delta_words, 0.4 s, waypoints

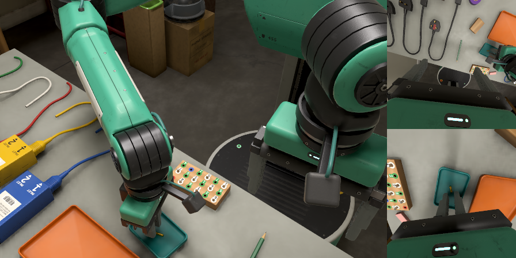R -71 630 377, 1 100 0, -35 0 -94, 14. L 131 380 257, 0 100 0, -85 0 52, 110. Camera 1457, 1 71 71, 100 -1 0

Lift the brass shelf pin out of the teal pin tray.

R down 11 tipaway 0 L right 0 tipaway 0
